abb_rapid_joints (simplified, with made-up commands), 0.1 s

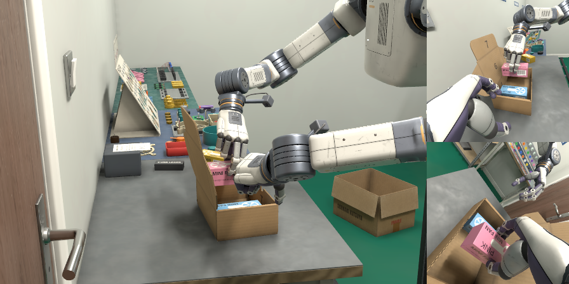R joints 46 30 -66 99 67 -57 -46, 491 -2 125, 26 3 -97, -13 99 0, 47, tips 15 17 124, 23 78 126, 6 78 125, -10 42 56, -22 42 51. L joints 21 64 -41 97 124 -49 -47, 447 236 153, -21 -51 -84, -66 71 -26, 57, tips 14 -11 124, 23 -82 126, 6 -83 125, -10 -40 67, -21 -39 60. Torso joints 810. Base. Camera 644 1303 582, -8 -95 -28, -100 9 -2
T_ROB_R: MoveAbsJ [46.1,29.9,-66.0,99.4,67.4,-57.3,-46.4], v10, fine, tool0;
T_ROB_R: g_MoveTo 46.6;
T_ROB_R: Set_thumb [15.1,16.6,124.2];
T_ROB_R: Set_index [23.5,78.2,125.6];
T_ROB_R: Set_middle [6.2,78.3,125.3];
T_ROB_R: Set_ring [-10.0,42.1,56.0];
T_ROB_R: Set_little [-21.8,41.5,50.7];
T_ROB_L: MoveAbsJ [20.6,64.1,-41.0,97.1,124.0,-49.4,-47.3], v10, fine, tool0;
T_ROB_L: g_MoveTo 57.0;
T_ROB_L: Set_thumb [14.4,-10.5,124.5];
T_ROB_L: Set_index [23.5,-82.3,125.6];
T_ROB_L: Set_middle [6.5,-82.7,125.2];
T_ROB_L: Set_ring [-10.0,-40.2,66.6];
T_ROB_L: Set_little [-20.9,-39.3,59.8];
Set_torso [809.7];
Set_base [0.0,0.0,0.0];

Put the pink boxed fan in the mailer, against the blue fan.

T_ROB_R: MoveAbsJ [43.7,29.1,-67.0,95.4,67.3,-54.2,-50.7], v200, fine, tool0;
T_ROB_R: g_MoveTo 31.7;
T_ROB_R: Set_thumb [16.0,30.6,122.1];
T_ROB_R: Set_index [23.1,71.3,124.9];
T_ROB_R: Set_middle [5.7,71.2,123.6];
T_ROB_R: Set_ring [-10.5,41.6,56.6];
T_ROB_R: Set_little [-21.0,40.7,51.4];
T_ROB_L: MoveAbsJ [20.7,64.1,-41.1,97.1,123.9,-49.4,-47.2], v10, fine, tool0;
T_ROB_L: g_MoveTo 57.1;
T_ROB_L: Set_thumb [14.5,-10.3,124.4];
T_ROB_L: Set_index [23.5,-82.5,125.6];
T_ROB_L: Set_middle [6.4,-82.5,125.2];
T_ROB_L: Set_ring [-10.1,-40.2,66.7];
T_ROB_L: Set_little [-21.5,-39.1,59.7];
